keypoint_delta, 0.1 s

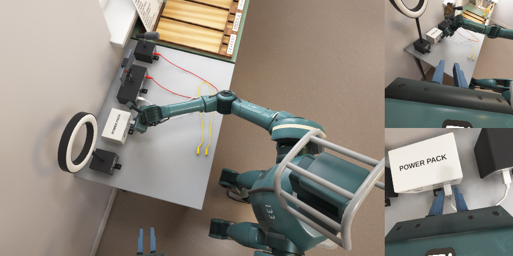R -205 1142 419, -49 86 14, 25 -1 97, 26. L -95 873 -39, -10 50 86, 99 0 11, 22. Base. Camera 1985, 5 94 33, 100 -5 0

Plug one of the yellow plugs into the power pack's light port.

R507494498 L500500500505500500496500499 B500500500
